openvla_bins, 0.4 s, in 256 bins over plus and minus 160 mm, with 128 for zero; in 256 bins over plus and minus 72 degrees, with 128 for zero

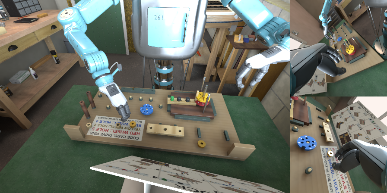R -91 73 578, 5 77 63, 57 50 -65, 18, tips 16 32 123, 24 65 125, 6 65 124. L 365 -49 521, 3 75 66, 100 -5 2, 28, tips 15 -25 125, 24 -68 126, 6 -68 125. Base. Camera 1306, -3 -75 -66

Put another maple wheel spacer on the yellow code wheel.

116 146 127 127 132 131 76 128 123 129 128 130 129 128 130 128 143 132 127 128 127 127 73 128 128 128 128 128 128 128 128 128 128 128 128
